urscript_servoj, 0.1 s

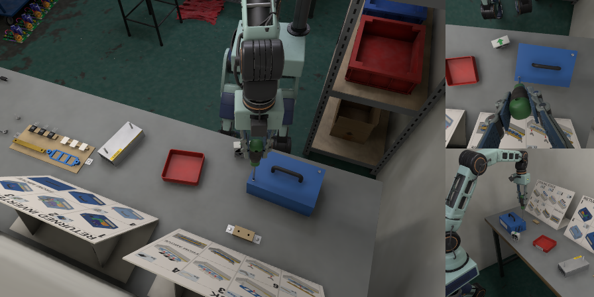R joints 7 29 18 72 -8 80 1, 582 41 244, 1 1 -100, -15 99 1, 30. Torso joints 279. Base. Camera 976 63 875, -52 -14 -84, -18 98 -5
servoj([0.1292, 0.5122, 0.3126, 1.2566, -0.1481, 1.3883, 0.0253])
rq_move(199)
set_torso([0.279])
set_base([0.000, 0.000, 0.0000])

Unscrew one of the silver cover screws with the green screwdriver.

servoj([0.2061, 0.5286, 0.4388, 1.2675, -0.2152, 1.3878, -0.4415])
rq_move(255)
set_torso([0.280])
set_base([0.000, 0.000, 0.0002])
